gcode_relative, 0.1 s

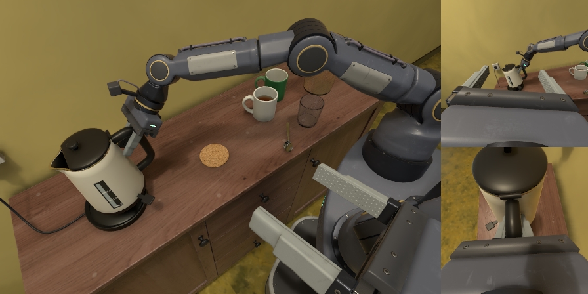R 661 248 997, 27 63 -73, 92 -39 0, 24. L 220 322 1264, 97 -24 -7, -24 -89 -39, 110. Camera 211 463 1498, 37 -52 -77, -85 -53 -5

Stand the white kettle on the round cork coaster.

T1 G91 G1 X-2.2 Y-3.3 Z0.8 A0.0 B0.0 C0.0 S0.2
T2 G91 G1 X2.6 Y1.3 Z-1.8 A-0.1 B0.1 C0.0 S70.0
